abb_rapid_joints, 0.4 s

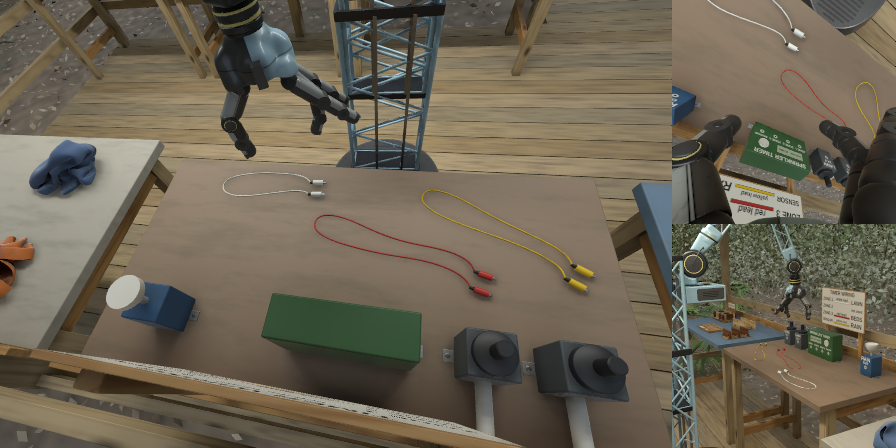R joints 22 33 2 125 14 18 -147, 578 -158 318, 10 6 -99, -42 91 2, 104, tips 0 -69 176, 30 124 158, 0 58 178, -30 124 158. Torso joints 813. Camera 967 37 698, -48 -17 -86, -13 98 -13
MoveAbsJ [21.8,33.4,2.4,125.1,13.9,17.6,-147.4], vmax, fine, tool0;
g_MoveTo 104.3;
Set_thumb [0.0,-69.2,175.9];
Set_index [30.3,123.6,158.1];
Set_middle [0.0,58.4,177.7];
Set_ring [-30.3,123.6,158.1];
Set_torso [812.7];

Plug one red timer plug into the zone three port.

MoveAbsJ [22.2,40.5,11.0,123.7,11.3,10.8,-151.9], vmax, fine, tool0;
g_MoveTo 74.2;
Set_thumb [0.0,-55.7,176.0];
Set_index [30.3,124.9,157.2];
Set_middle [0.0,39.1,167.1];
Set_ring [-30.3,124.9,157.2];
